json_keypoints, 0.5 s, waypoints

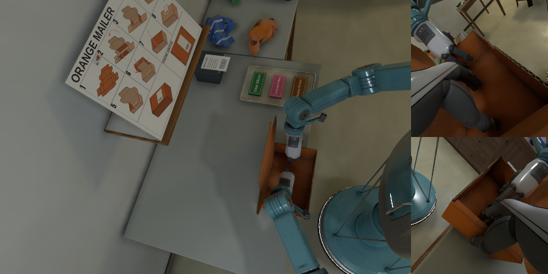R 429 -106 810, 0 -22 -98, -1 98 -22, 4, tips 18 37 123, 28 55 123, 5 56 123. L 433 37 797, 1 -1 -100, -2 100 -1, 71, tips 15 -3 124, 21 -90 126, 5 -88 125. Base. Camera 437 335 1906, 28 -35 -89, -94 -28 -18
{"right": {"points": [428.5, -79.4, 926.7, 429.2, -117.2, 812.2, 428.9, -94.2, 807.0], "thumb": [17.9, 37.3, 122.6], "index": [28.2, 55.5, 123.2], "middle": [5.2, 56.4, 122.7]}, "left": {"points": [431.9, 37.5, 917.0, 431.7, 82.2, 796.6, 433.9, -9.0, 797.3], "thumb": [15.1, -2.7, 124.5], "index": [21.2, -89.6, 125.5], "middle": [4.8, -88.1, 125.1]}, "base": [0.0, 0.0, 0.000]}

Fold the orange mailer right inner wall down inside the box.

{"right": {"points": [429.8, -93.4, 925.5, 429.6, -116.3, 807.3, 429.3, -96.4, 805.1], "thumb": [20.0, 69.2, 105.7], "index": [19.4, 37.3, 114.1], "middle": [5.2, 47.2, 117.6]}, "left": {"points": [431.4, 36.7, 949.4, 430.1, 94.5, 829.3, 433.0, -21.4, 829.5], "thumb": [16.4, 11.3, 123.6], "index": [21.2, -103.6, 125.6], "middle": [2.4, -117.2, 123.5]}, "base": [-0.1, 0.0, 0.000]}
